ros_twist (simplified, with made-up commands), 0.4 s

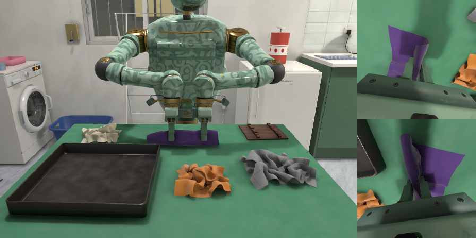R 494 -39 37, 13 0 -99, -99 -6 -13, 18. L 489 84 37, 13 0 -99, 99 6 13, 18. Base. Camera 1461 57 479, -93 -7 -36, -7 100 -1

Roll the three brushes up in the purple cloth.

right_twist: {linear: {x: -0.006, y: 0.000, z: 0.030}, angular: {x: 0.02, y: -0.43, z: 0.00}}
right_gripper: {position: 0.014}
left_twist: {linear: {x: -0.005, y: 0.001, z: 0.032}, angular: {x: 0.03, y: -0.44, z: -0.01}}
left_gripper: {position: 0.013}
cmd_vel: {linear: {x: 0.000, y: 0.000}, angular: {z: 0.000}}
